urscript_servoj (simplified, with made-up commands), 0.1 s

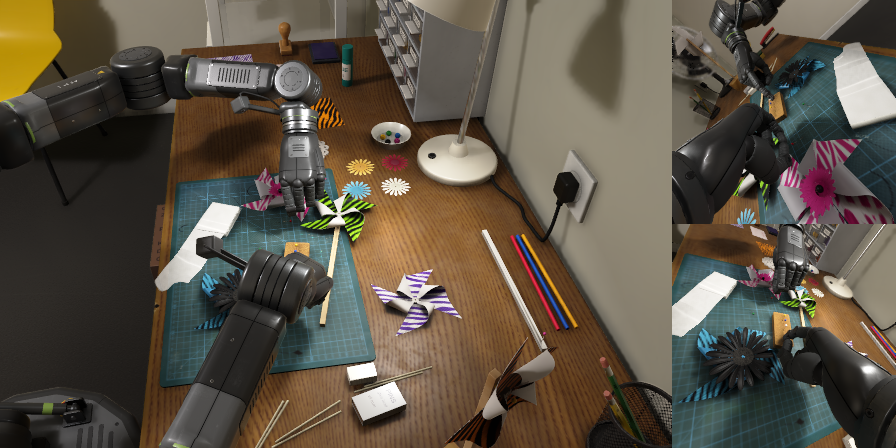R joints 105 41 -77 99 -84 61 -171, 563 -56 770, -20 17 -97, 62 79 1, 0, tips 33 78 94, 29 110 121, 5 40 64, -10 37 59, -22 38 55. L joints 109 38 -83 69 131 -79 -72, 613 146 769, -3 -17 -99, 17 97 -17, 0, tips 17 -39 106, 19 -51 107, 7 -44 68, -10 -41 60, -21 -40 55. Torso joints 77. Camera 519 -628 1454, 16 72 -68, 98 -22 0
right: servoj([1.8269, 0.7117, -1.3361, 1.7355, -1.4598, 1.0610, -2.9813])
right: rq_move(255)
right: set_thumb([0.033, 0.078, 0.094])
right: set_index([0.029, 0.110, 0.121])
right: set_middle([0.005, 0.040, 0.064])
right: set_ring([-0.010, 0.037, 0.059])
right: set_little([-0.022, 0.038, 0.055])
left: servoj([1.8992, 0.6711, -1.4444, 1.2036, 2.2788, -1.3807, -1.2596])
left: rq_move(255)
left: set_thumb([0.017, -0.039, 0.106])
left: set_index([0.019, -0.051, 0.107])
left: set_middle([0.007, -0.044, 0.068])
left: set_ring([-0.010, -0.041, 0.060])
left: set_little([-0.021, -0.040, 0.055])
set_torso([0.077])

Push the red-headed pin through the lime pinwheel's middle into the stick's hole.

right: servoj([1.8290, 0.7068, -1.3424, 1.7312, -1.4622, 1.0710, -2.9778])
right: set_index([0.028, 0.107, 0.123])
right: set_middle([0.006, 0.041, 0.064])
right: set_ring([-0.010, 0.038, 0.059])
right: set_little([-0.022, 0.038, 0.054])
left: servoj([1.9012, 0.6716, -1.4428, 1.2102, 2.2787, -1.3789, -1.2526])
left: set_thumb([0.018, -0.041, 0.105])
left: set_index([0.020, -0.049, 0.106])
left: set_middle([0.007, -0.044, 0.067])
left: set_ring([-0.010, -0.041, 0.061])
